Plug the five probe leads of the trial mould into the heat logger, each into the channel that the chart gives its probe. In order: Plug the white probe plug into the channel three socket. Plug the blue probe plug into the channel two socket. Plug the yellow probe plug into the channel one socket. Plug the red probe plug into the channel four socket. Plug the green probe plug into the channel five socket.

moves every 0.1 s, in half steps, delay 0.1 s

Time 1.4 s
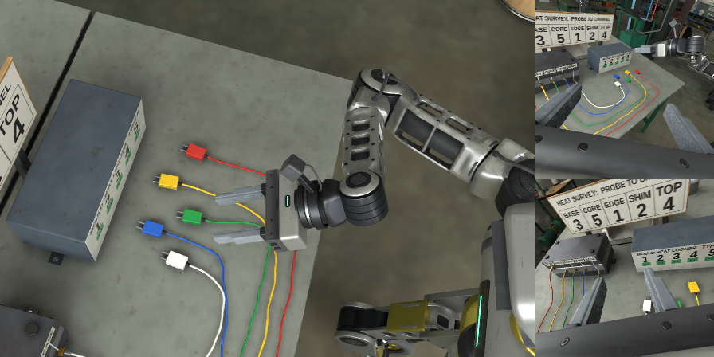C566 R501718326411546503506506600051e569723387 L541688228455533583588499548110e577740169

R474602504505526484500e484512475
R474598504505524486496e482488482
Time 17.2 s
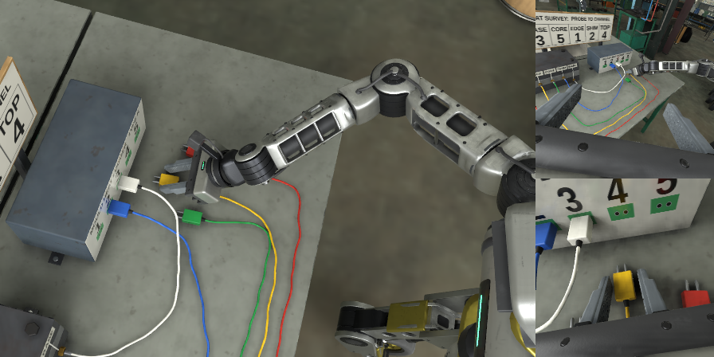C566 R478778369424565511514500599024e581726397 L541688228455533583588499548110e577740169

hold
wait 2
R500482500
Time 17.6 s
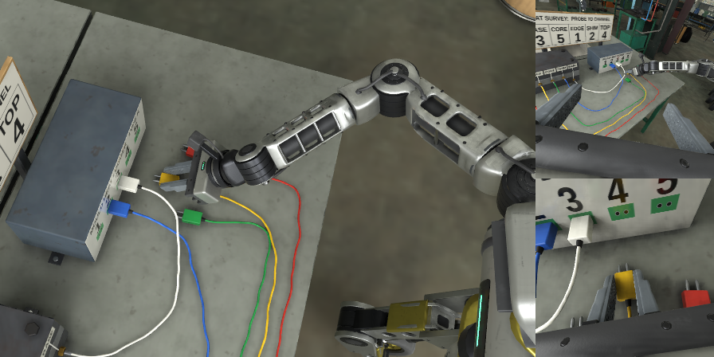C566 R478778369424565511514500599024e581726397 L541688228455533583588499548110e577740169

R498462498
R495440488500502500500
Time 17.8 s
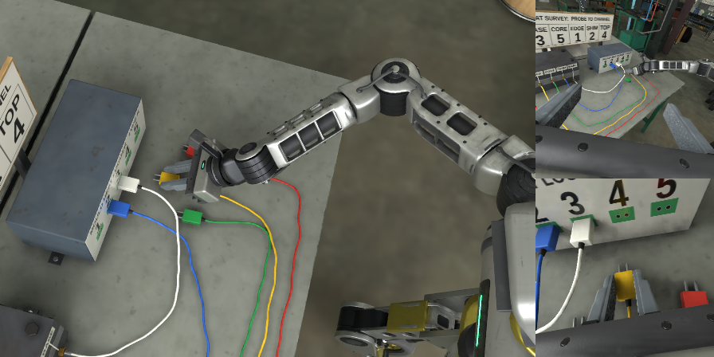C566 R478774369424565511514500599024e581724398 L541688228455533583588499548110e577740169

R490430475
R479440448500504500500e464474477
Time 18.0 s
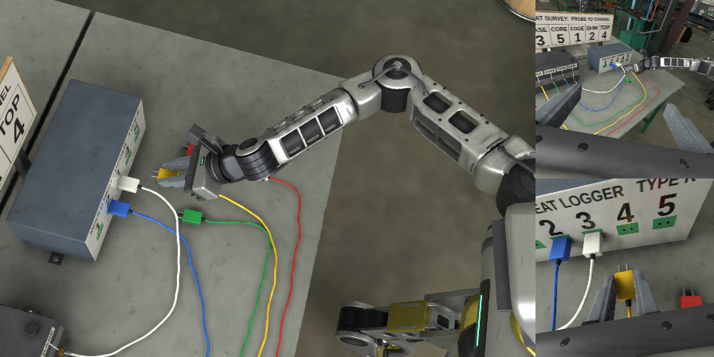C566 R477767367424564512515500599024e580722397 L541688228455533583588499548110e577740169

R471460426500506500500
R468480415500506500500
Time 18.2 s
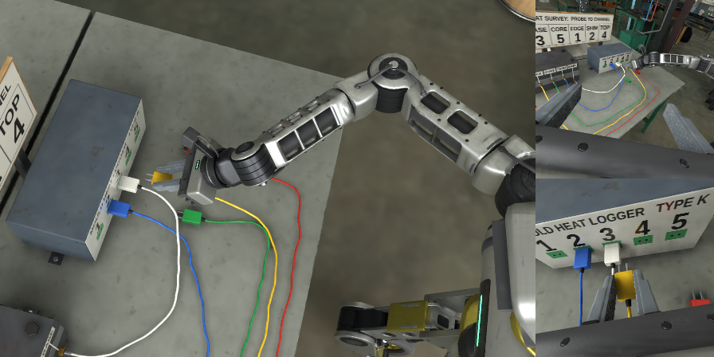C566 R474762359425565513517500599024e574720393 L541688228455533583588499548110e577740169

R468492413500506500500
R466498413500506500500
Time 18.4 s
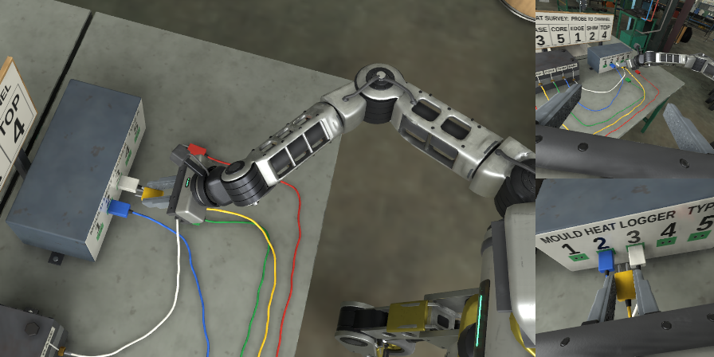C566 R470761349425565515519500598024e568720386 L541688228455533583588499548110e577740169

R464502417500506500500
R464514439500504500500
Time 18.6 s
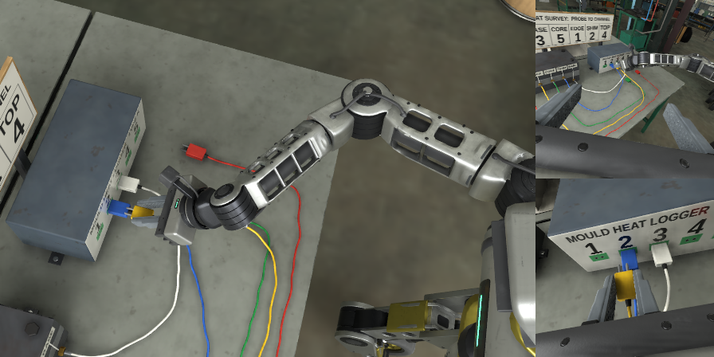C566 R466761340426565516521500598024e562721378 L541688228455533583588499548110e577740169

R465524465
R469528487500502502500
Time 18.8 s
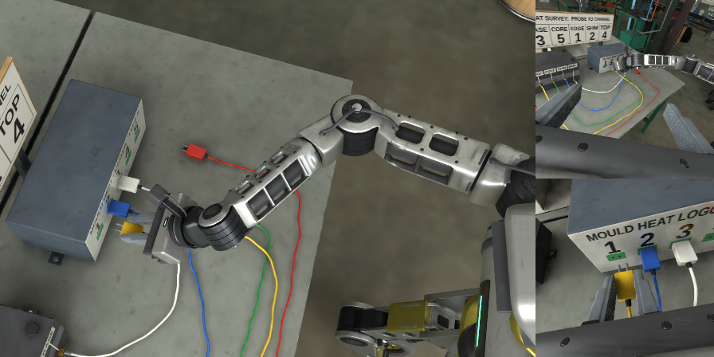C566 R462764336426565517522500598024e559722372 L541688228455533583588499548110e577740169

R476524498
R486514503500500500500
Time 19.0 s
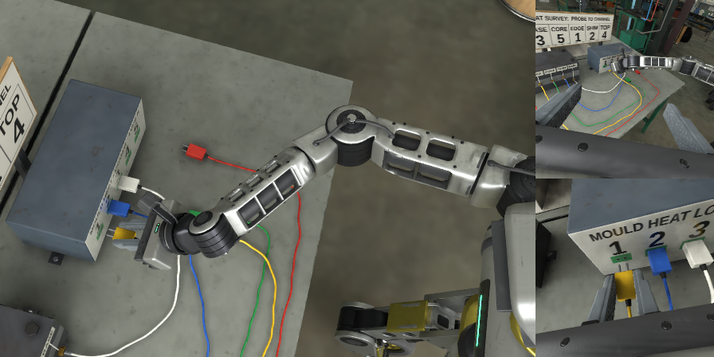C566 R459767336426565518523500597024e558724369 L541688228455533583588499548110e577740169

hold
hold
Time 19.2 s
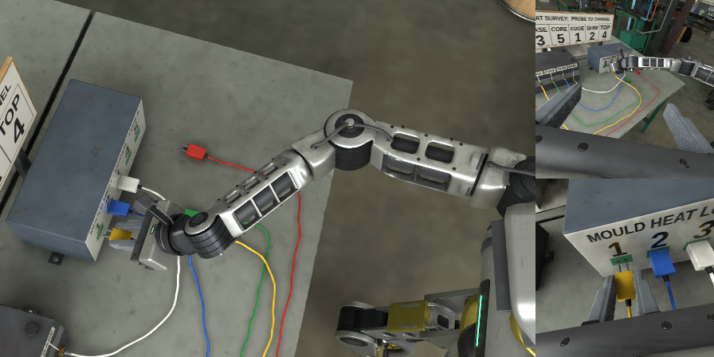C566 R459767336426565518523500597024e558724368 L541688228455533583588499548110e577740169

hold
R498500500
R494500501
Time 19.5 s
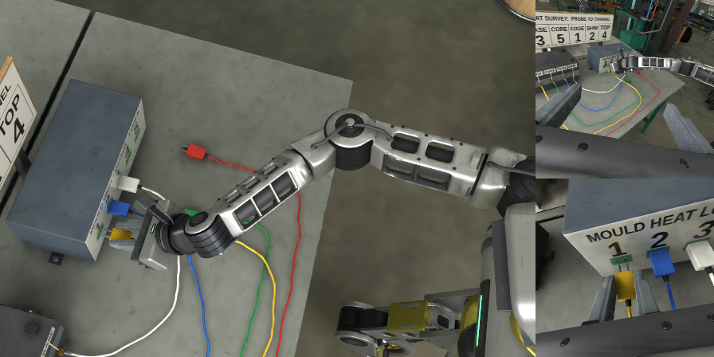C566 R459767336426565518523500597024e558724368 L541688228455533583588499548110e577740169

R490500501
R490500503
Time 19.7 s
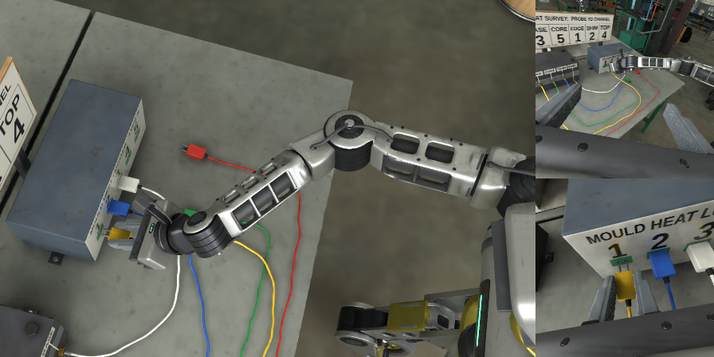C566 R458767336426565518523500597024e558724367 L541688228455533583588499548110e577740169

R490500503
R490500503
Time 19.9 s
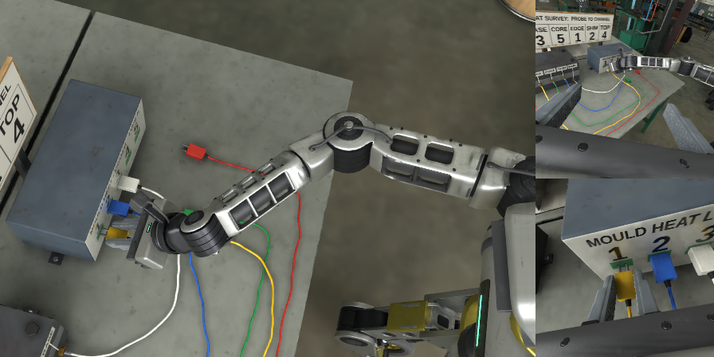C566 R457767336426565517523500597024e557724367 L541688228455533583588499548110e577740169

R488500503
R488500503
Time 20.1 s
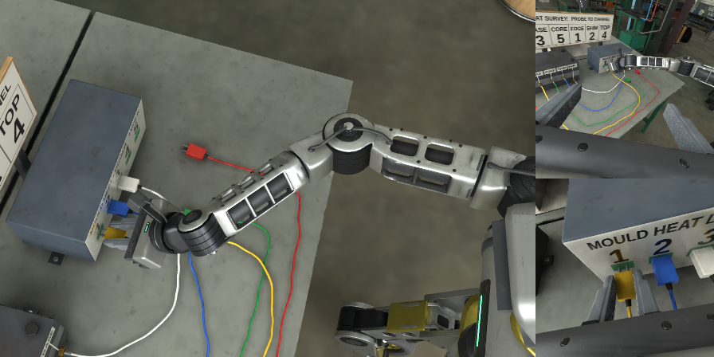C566 R456767336426565517523500597024e557724366 L541688228455532583588499548110e577740169

R486500505
R486500505
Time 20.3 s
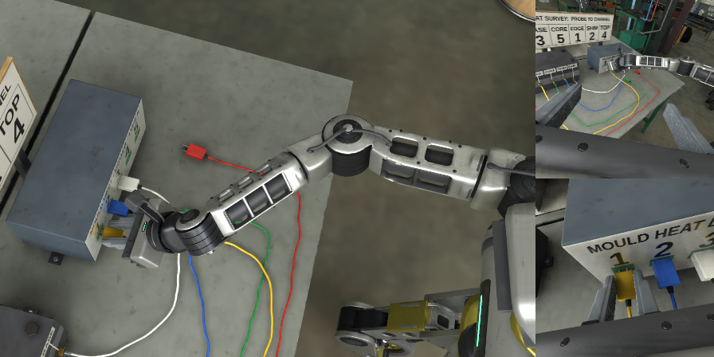C566 R455767337426565517523500597024e557724365 L541688228455532583588499548110e577740169

R484500505
R482500506
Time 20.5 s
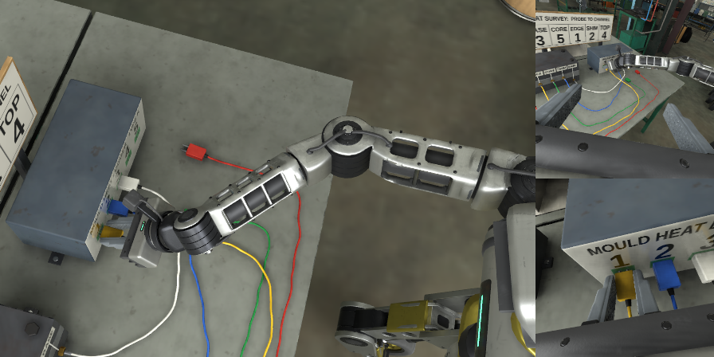C566 R454767337426565517523500597024e556723364 L541688228455532583588499548110e577740169

R488500505
R496500502
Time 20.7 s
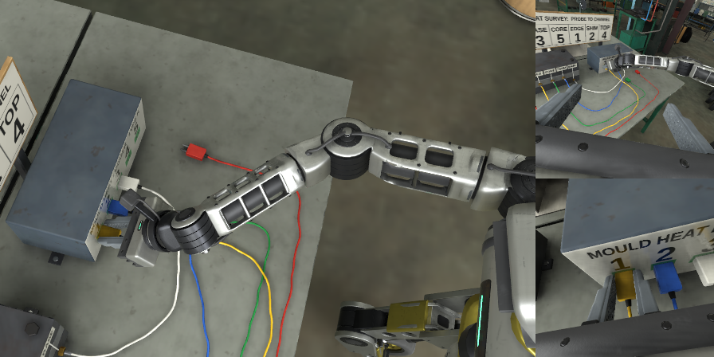C566 R454767337426565517523500597024e556723364 L541688228455532583588499548110e577740169

R500500502
R502500502
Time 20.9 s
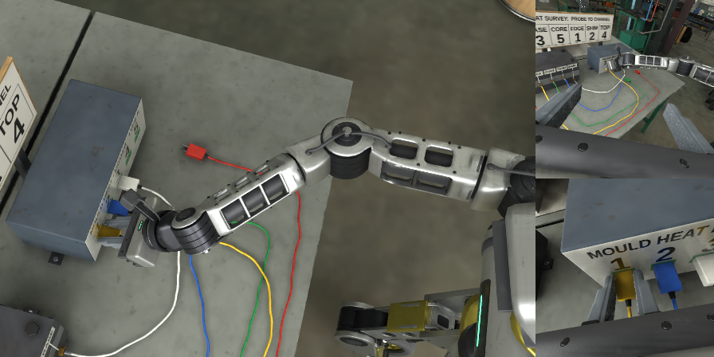C566 R454767337426565517523500597024e556723364 L541688228455533583588499548110e577740169

hold
hold
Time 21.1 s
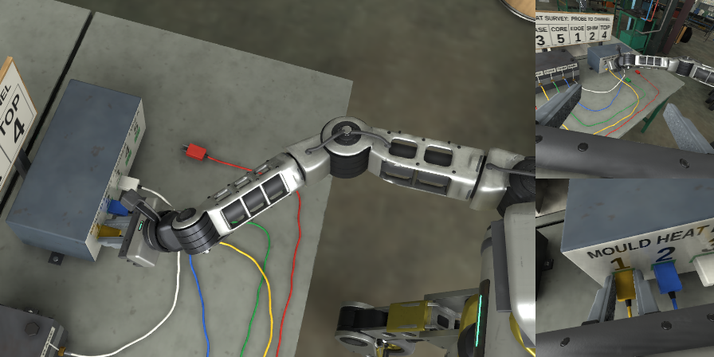C566 R454767337426565517522500597024e556724364 L541688228455533583588499548110e577740169

R500500502500500500515
hold
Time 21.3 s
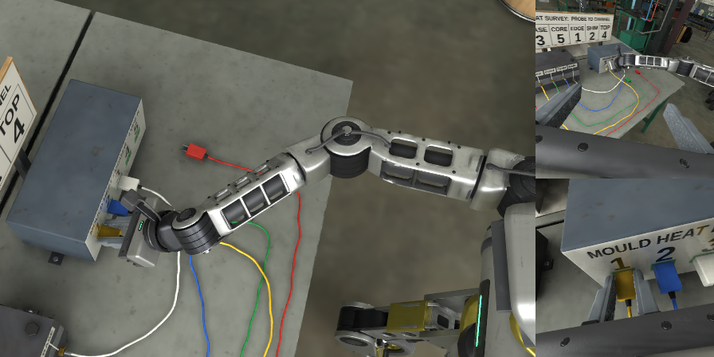C566 R454767337426565517522500597039e556724364 L541688228455533583588499548110e577740169

hold
hold
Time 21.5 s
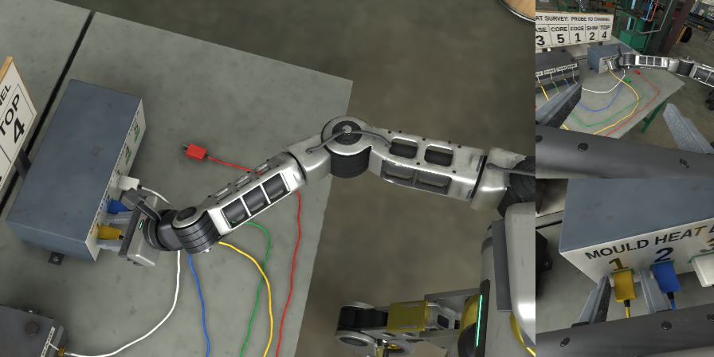C566 R454767337426565517523500597039e556724365 L541688228455533583588499548110e577740169

R504494498
R514480495e501486514
R524470502e505480528
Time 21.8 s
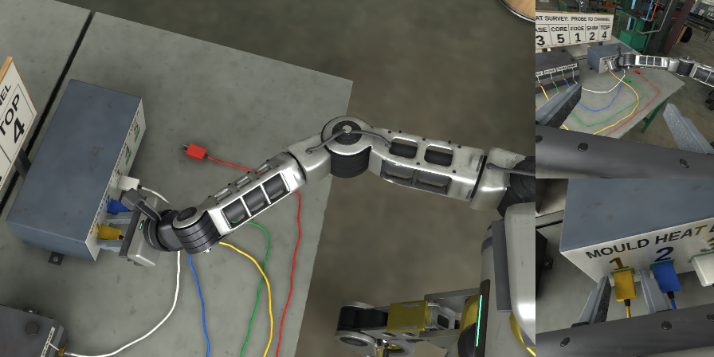C566 R455766337426565517522500597039e557722366 L541688228455533583588499548110e577740169

R534472519500502500500
R544482540
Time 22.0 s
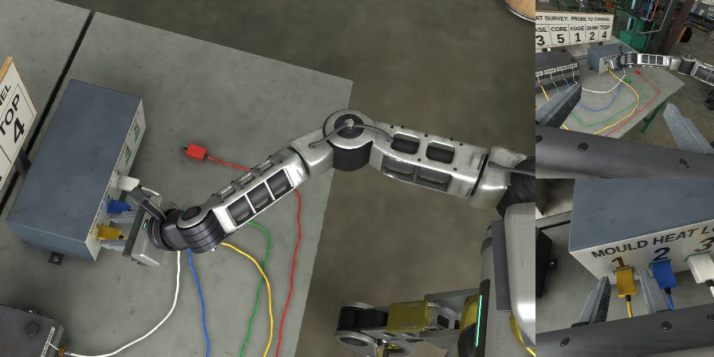C566 R458763337426565517523500597039e558721371 L541688228455532583588499548110e577740169

R552492560500504500500
R557500573500506498500
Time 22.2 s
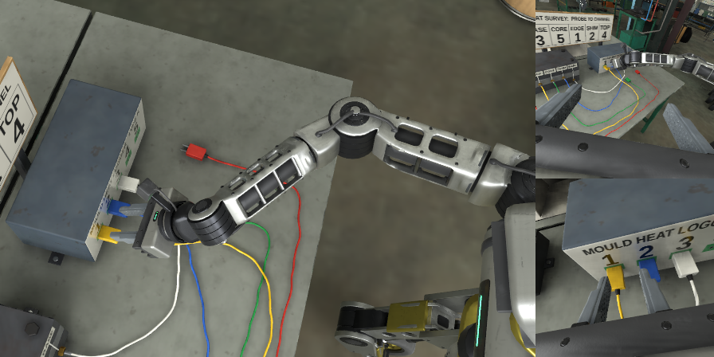C566 R463761343426564518524500597039e562720378 L541688228455532583588499548110e577740169

R559504577
R561504579500504498500
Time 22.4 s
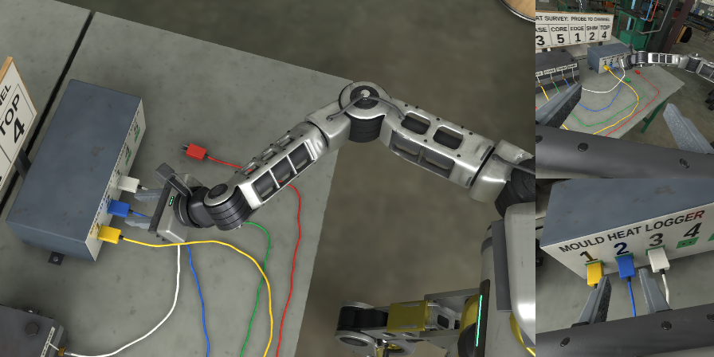C566 R469761351427565520526500597039e568720386 L541688228455532583588499548110e577740169

R561504579500506500500
R561504579500506500500e564492561
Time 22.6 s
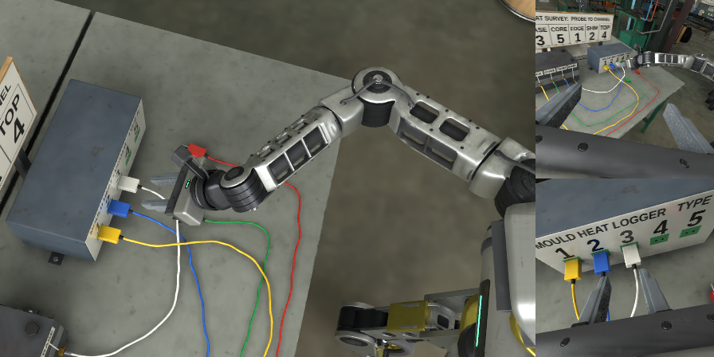C566 R478762362427565521528500596039e575721394 L541688228455532583588499548110e577740169

R559504579500504498500e567490556
R559502577500504498500e569490550
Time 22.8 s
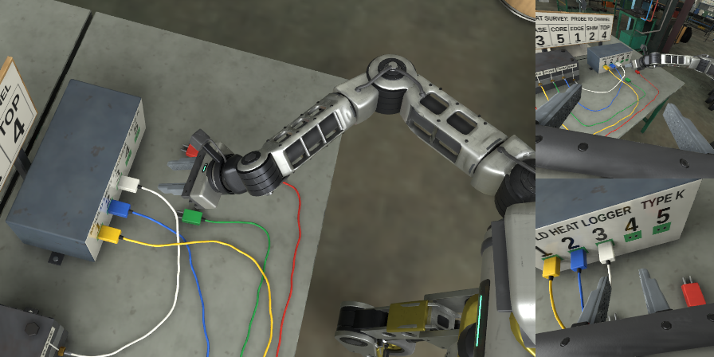C566 R484762370428565523530500596039e582719400 L541688228455532583588499548110e577740169

R557504573500504498500e566490542
R550504566500504500500e561490535
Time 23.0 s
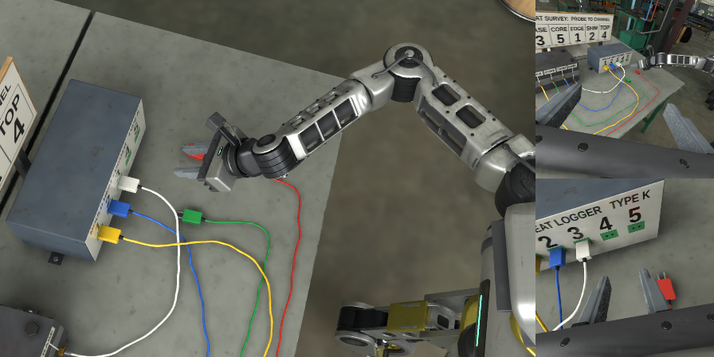C566 R489762376428565523531500595039e590718405 L541688228455532583588499548110e577740169

R539504551
R525502532500502498500
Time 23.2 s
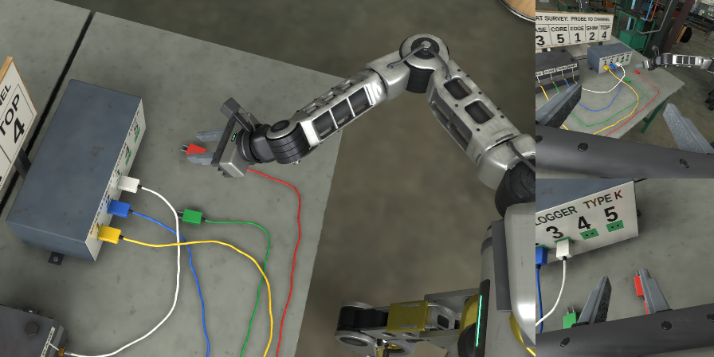C566 R495763384428565524532500595039e596717408 L541688228455532583588499548110e577740169

R511500515
hold
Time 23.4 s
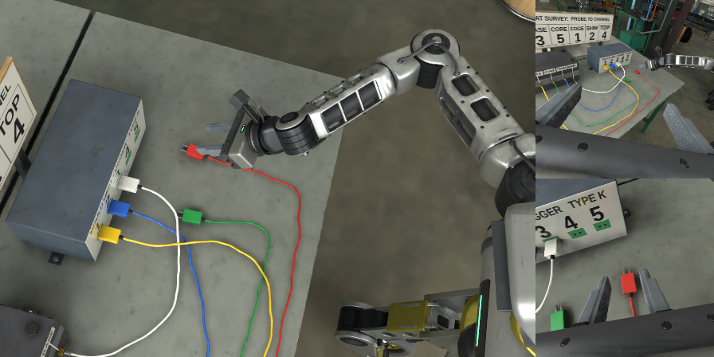C566 R497763386429566525532500595039e598717409 L541688228455532583588499548110e577740169

R500500500
hold
R496506500
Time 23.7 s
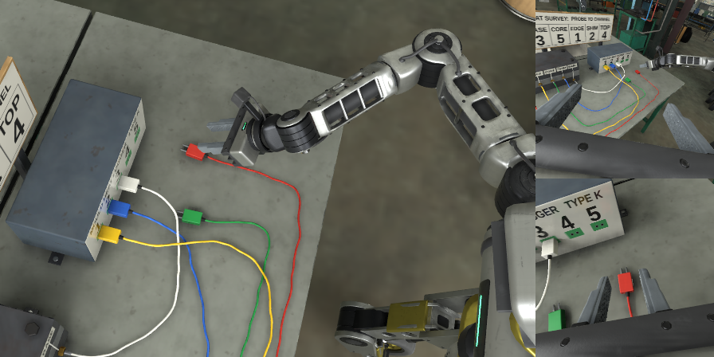C566 R497763386429566525533499595039e598717409 L541688228455533583588499548110e577740169

R488522501
R480542502
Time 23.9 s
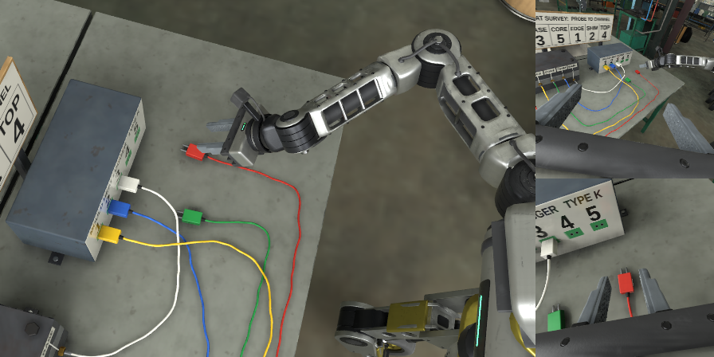C566 R496765386429566525533499595039e597718408 L541688228455533583588499548110e577740169

R474558500
R476560502500498502500
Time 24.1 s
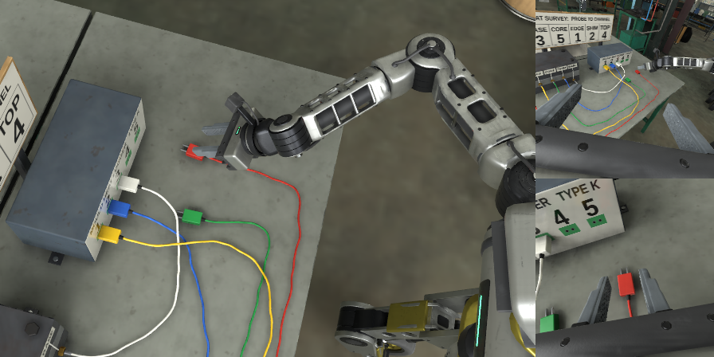C566 R493771386429566525533499595039e594721406 L541688228455533583588499548110e577740169

R484548501
R494530501
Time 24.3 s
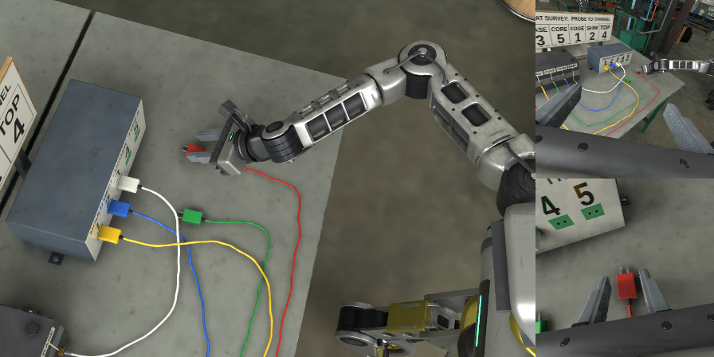C566 R491776386428565524532500595039e593724405 L541688228455533583588499548110e577740169

R498514500
hold
